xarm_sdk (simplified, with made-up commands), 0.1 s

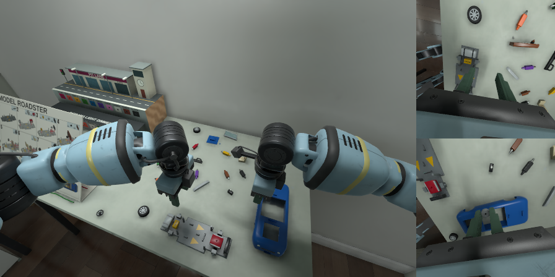R 456 -144 95, 1 0 -100, 93 -37 1, 18. L 461 81 94, 1 0 -100, 93 -37 0, 46. Base. Head 0 42. Camera 169 0 574, 74 0 -67, 0 -100 0
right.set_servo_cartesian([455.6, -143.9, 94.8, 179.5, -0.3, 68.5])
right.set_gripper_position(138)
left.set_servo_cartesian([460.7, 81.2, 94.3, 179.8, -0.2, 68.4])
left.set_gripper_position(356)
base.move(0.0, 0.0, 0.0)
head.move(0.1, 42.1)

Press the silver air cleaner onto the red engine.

right.set_servo_cartesian([415.6, -94.0, 85.8, 179.7, -0.4, 68.5])
right.set_gripper_position(0)
left.set_servo_cartesian([490.6, 117.2, 97.3, 179.7, -0.3, 68.4])
base.move(0.1, 0.1, 0.0)
